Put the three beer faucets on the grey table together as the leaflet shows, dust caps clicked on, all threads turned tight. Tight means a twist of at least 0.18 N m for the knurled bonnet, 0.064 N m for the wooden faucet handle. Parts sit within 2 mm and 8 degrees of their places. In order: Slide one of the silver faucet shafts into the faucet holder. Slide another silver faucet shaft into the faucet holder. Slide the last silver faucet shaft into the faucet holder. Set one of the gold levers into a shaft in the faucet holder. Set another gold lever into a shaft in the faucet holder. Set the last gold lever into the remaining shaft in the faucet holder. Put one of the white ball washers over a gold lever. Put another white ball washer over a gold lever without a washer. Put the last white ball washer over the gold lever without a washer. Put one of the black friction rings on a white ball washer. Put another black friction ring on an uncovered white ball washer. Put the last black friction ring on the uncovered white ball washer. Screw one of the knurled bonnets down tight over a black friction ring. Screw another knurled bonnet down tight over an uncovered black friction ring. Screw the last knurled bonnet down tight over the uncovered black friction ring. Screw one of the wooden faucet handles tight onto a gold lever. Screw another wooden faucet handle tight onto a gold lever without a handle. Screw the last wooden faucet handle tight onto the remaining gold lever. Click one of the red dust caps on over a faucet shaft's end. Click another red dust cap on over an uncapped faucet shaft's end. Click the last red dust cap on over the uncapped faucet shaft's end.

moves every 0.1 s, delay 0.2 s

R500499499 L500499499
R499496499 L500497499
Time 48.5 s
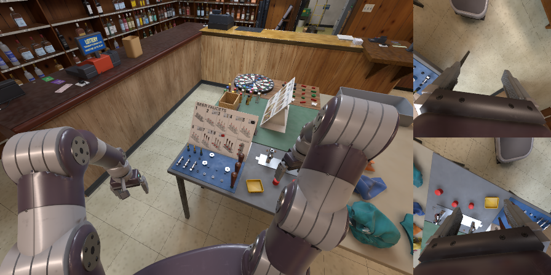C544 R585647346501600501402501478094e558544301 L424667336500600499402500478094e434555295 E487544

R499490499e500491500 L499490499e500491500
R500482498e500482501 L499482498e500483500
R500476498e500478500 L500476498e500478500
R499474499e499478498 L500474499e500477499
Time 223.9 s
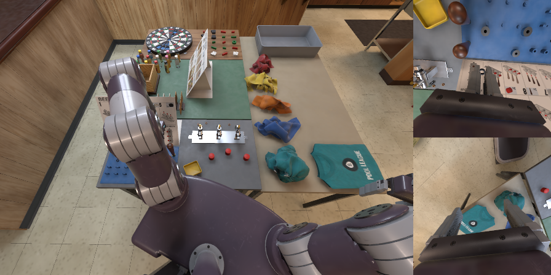C560 R639641273501600500410501543094e590538254 L442690359499600500401498512013e450570331 E525560

L558497517500503498500
L558499517500503499500
L559500517501503499500
L558500517503502498500
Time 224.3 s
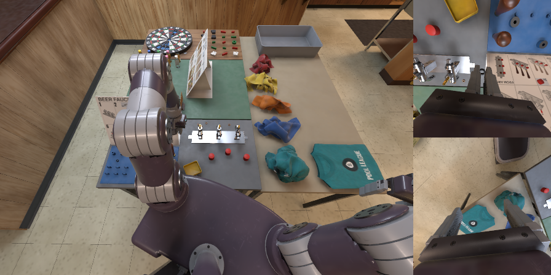C560 R639641273501600500410501543094e590538254 L467689366499600500401499516013e466569334 E525560

L556500516504502497500
L551500516506501497500
L545500515508501497500
L536500512508501497500
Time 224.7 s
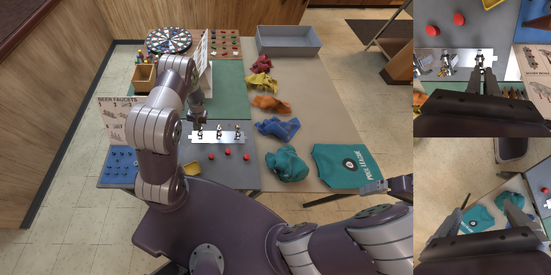C560 R639641273501600500410501543094e590538253 L491689374500600504402499519013e481572336 E525560

L528499510507500498500
L519499506504500499500
L511499503502500499500
L504500501
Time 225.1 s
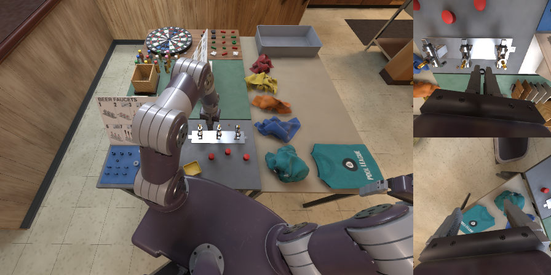C560 R639641273501600500410501543094e590538253 L506689379502599514402499519013e490574335 E525560

hold
L499499500
hold
hold
hold
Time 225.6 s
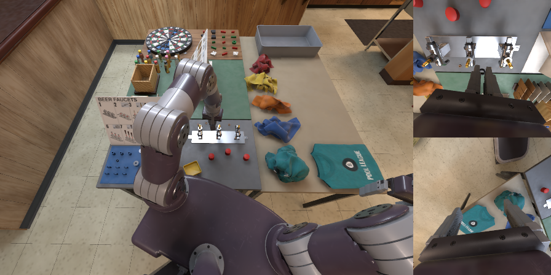C560 R639641273501600500410501543094e590538253 L508689380503599515402500520013e492574335 E525560

hold
L498500499
hold
L498499499
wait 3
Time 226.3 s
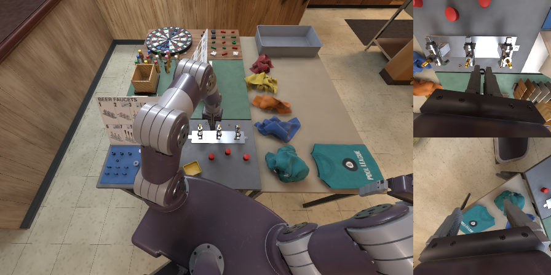C560 R639641273501600500410501543094e590538253 L508689380503599515402500520013e492574335 E525560

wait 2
L508501499
L517502500
L520503500501500499500
L519504499
L514505499
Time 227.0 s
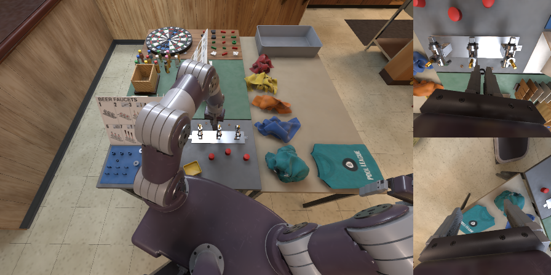C560 R639641273501600500410501543094e590538254 L512690380502599515402499520013e494576335 E525560

L506506499
L501503500
hold
hold
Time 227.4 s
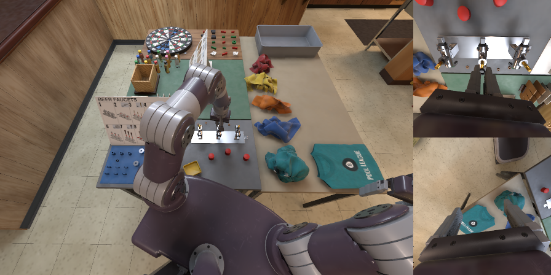C560 R639641273501600500410501543094e590538253 L517693380503599516402500519013e498578335 E525560

hold
hold
L499502499
L499504499499500500500
L498505499
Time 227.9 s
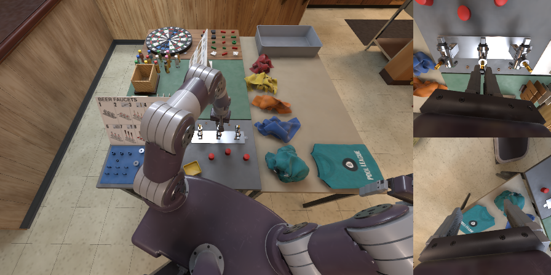C560 R639641273501600500410501543094e590538253 L518693380503599516402500519013e498579335 E525560

L498505499
L499505499
L499504499
L499504499
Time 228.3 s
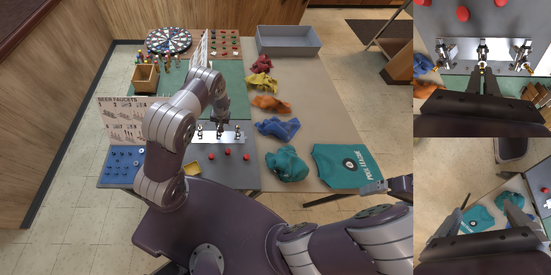C560 R639641273501600500410501543094e590538253 L517695380503599515402500519013e498581336 E525560

L499505499
L499504499499500500500
L499503500498500501500
L499503500496500501500
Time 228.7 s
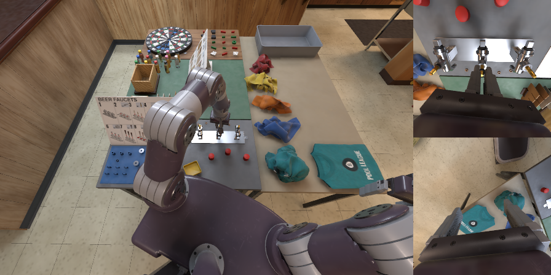C560 R639641273501600500410501543094e590538253 L517698380503599515402500519013e498582337 E525560

L499504500494500501500
L499504500492500501500
L499504499491500502500
L499505499494500501500
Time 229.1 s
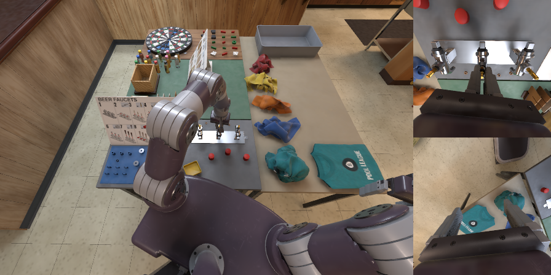C560 R639641273501600500410501543094e590538254 L517699380502600509402500519013e499585339 E525560

L499505499
L498504499
L498502499500500500500
hold
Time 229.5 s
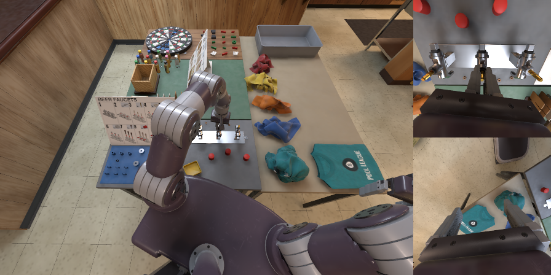C560 R639641273501600500410501543094e590538253 L518702380500600500402500519013e499589341 E525560

hold
L499500500
hold
hold
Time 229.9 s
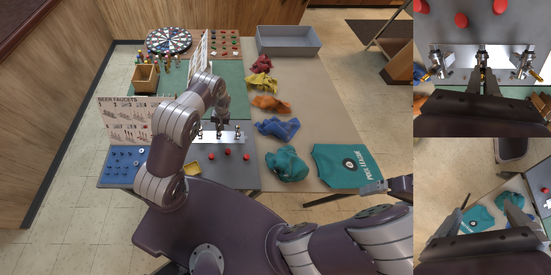C560 R639641273501600500410501543094e590538254 L517702380500600500402500519013e499589342 E525560

hold
hold
L499499499
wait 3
L499499500500500500513
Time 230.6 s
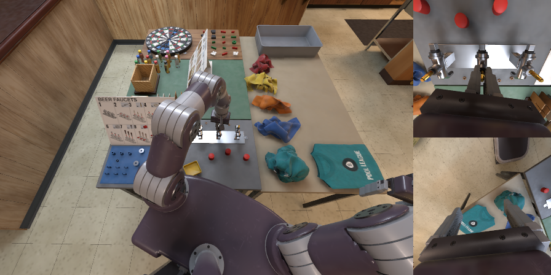C560 R639641273501600500410501543094e590538253 L518702380500600500402500519013e499589342 E525560

hold
hold
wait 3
L499489496
L497477492500500500509
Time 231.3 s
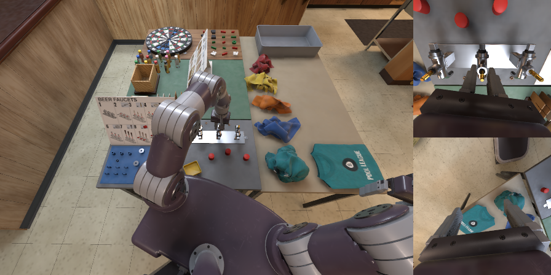C560 R639641273501600500410501543094e590538253 L518702380500600500402500519026e499589342 E525560

L489471490
L479472487500499500500
L461482486
L445494486499498500500
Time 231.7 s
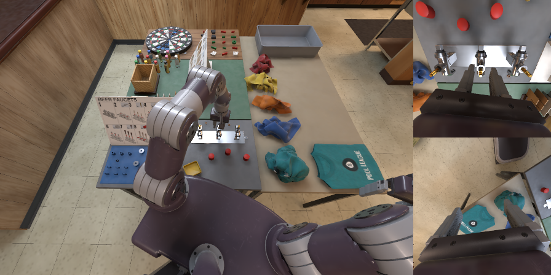C560 R639641273501600500410501543094e590538253 L516694377500600500402500519035e497581339 E525560

L439500485499498500500
L438501485500498501500
L437500485500498501500
L437500484500498501500
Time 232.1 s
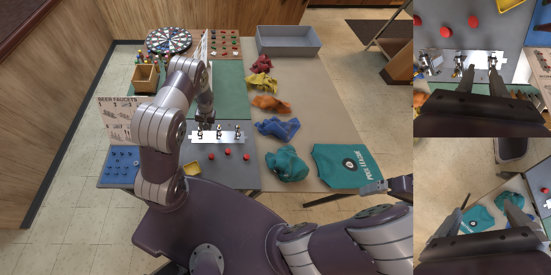C560 R639641273501600500410501543094e590538254 L495690372501600500401501517035e485573337 E525560

L437500484500498501500
L437501484499498501500
L437502484499498501500
L437503484500498502500
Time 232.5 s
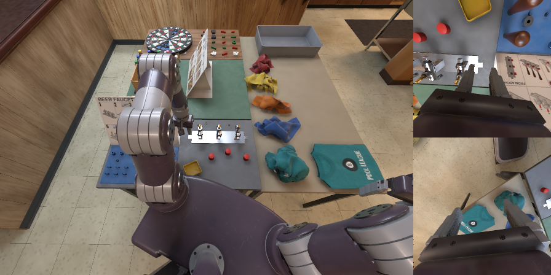C560 R639641273501600500410501543094e590538254 L469690365501600501401501514035e469570335 E525560

L437506484500498502500
L438509483500498502500
L438513484500498502500
L439517484500498501500
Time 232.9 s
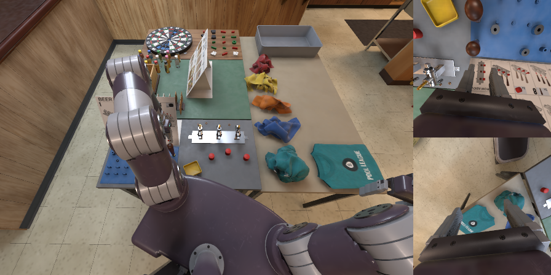C560 R639641273501600500410501543094e591538254 L443692359501600500401501511035e451571332 E525560

L441521485499497501500
L442523485
L443523485500498502500
L443523484
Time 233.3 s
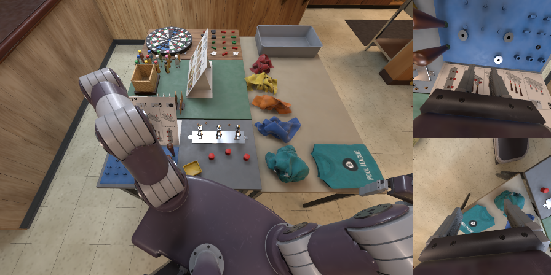C560 R639641273501600500410501543094e591538254 L417699353502600500400502508035e434579329 E525560

L445523485500498502500
L446522485500498502500
L453519487500498501500
L461516489500498501500
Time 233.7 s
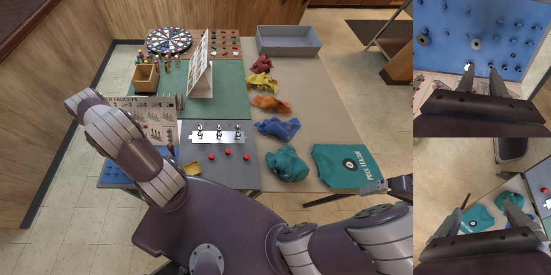C560 R639641273501600500410501543094e591538254 L393710347501600500400501505035e418592325 E525560

L469512491
L478508493
L487505496
L493502498
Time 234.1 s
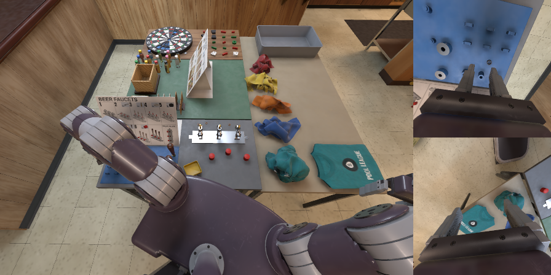C560 R639641273501600500410501543094e591538254 L376717343502600500400502503035e410604320 E525560

L498501499500499501500
hold
hold
hold
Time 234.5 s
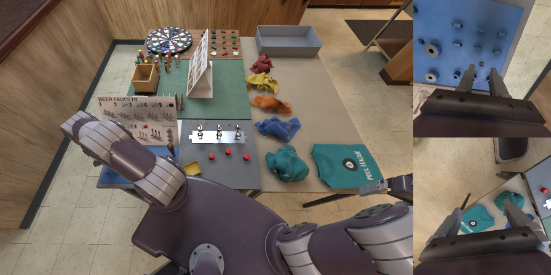C560 R639641273501600500410501543094e591538254 L372719342501600500400501502035e408607319 E525560

hold
hold
L502498499
hold
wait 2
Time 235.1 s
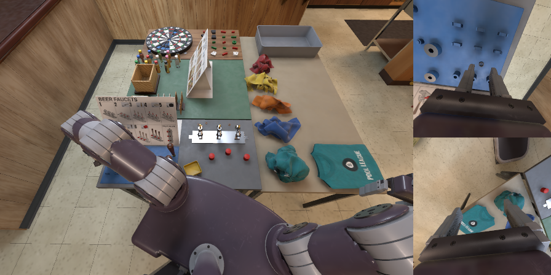C560 R639641273501600500410501543094e591538254 L372719342500600500400500502035e408606319 E525560

hold
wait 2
L501507500500500500489
L501516500
L500518500
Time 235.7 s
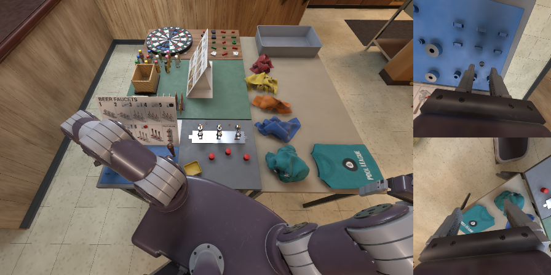C560 R639641273501600500410501543094e591538254 L372719342500600500400500502035e408606319 E525560

L500517499
L501513499
L501507499
L500502500
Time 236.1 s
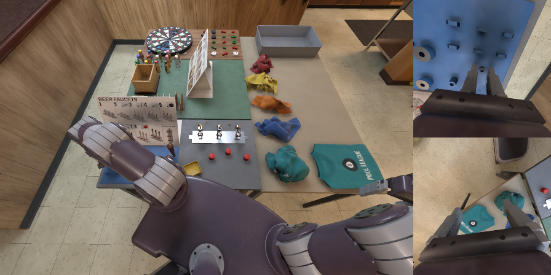C560 R639641273501600500410501543094e591538254 L372727342501600500400501502024e408614320 E525560

hold
hold
L501499499500500501485
hold
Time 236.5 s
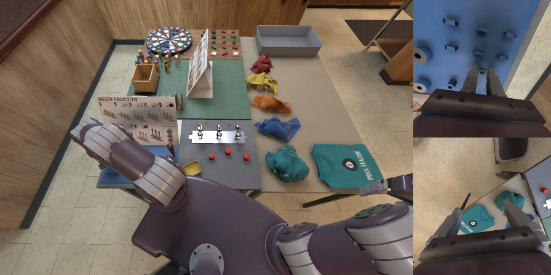C560 R639641273501600500410501543094e591538254 L372729342500600500400500502024e408616320 E525560

hold
hold
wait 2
L503489500
L508479502500501500500
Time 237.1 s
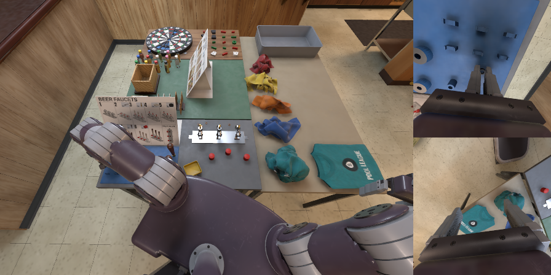C560 R639641273501600500410501543094e591538254 L372729342500600500400500502013e408616320 E525560

L521474506
L536474509500502499500
L546473512500503499500
L551472514500503499500
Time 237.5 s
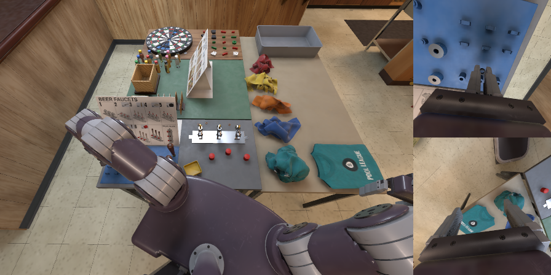C560 R639641273501600500410501543094e591538254 L379720344499600500400499503013e410607321 E525560

L553472515500503499500
L553472515500503498500
L553472514500503498500
L553472514500503498500
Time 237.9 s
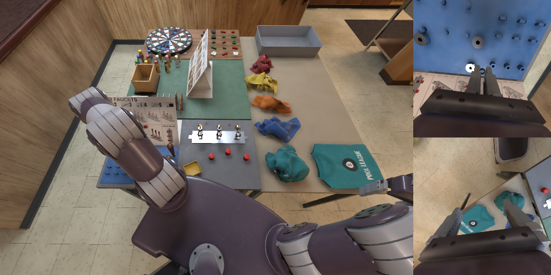C560 R639641273501600500410501543094e591538254 L400708350499600500400499508013e421591327 E525560

L553473514500503499500
L553474514500502499500
L555477515500503498500
L556481515500503498500
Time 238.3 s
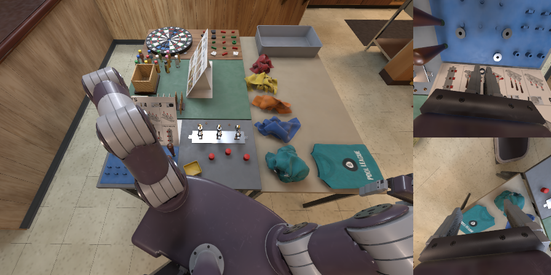C560 R639641273501600500410501543094e591538254 L423696356499600500401499512013e437577331 E525560

L557487516500503498500
L558491517500503498500
L557495520500503499500
L555497523501502499500
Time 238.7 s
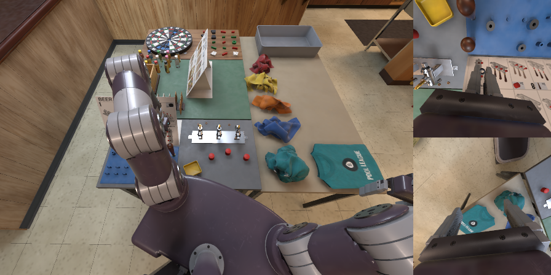C560 R639641273501600500410501543094e590538254 L447689363499600500401499516013e453570333 E525560

L550499524504502498500
L543500525507502497500
L534500521509501496500
Re500500501 L527499517509500497500e513504496
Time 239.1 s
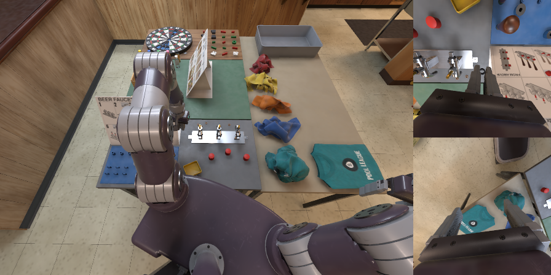C560 R639641273501600500410501543094e590538253 L469689373499600503402499519013e468570337 E525560

L518499512507500498500
L511499508505500498500
hold
L501499501
